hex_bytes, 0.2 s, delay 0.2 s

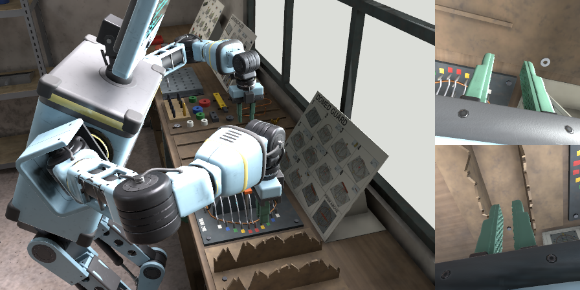R 80 672 781, 0 100 0, -23 0 97, 13. L 74 724 1368, -1 100 -1, 97 1 23, 33. Base. Camera 868, -2 52 85, 100 4 0

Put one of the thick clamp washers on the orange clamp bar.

800800800800800800E1F9E28C28ED800800800B43800800800
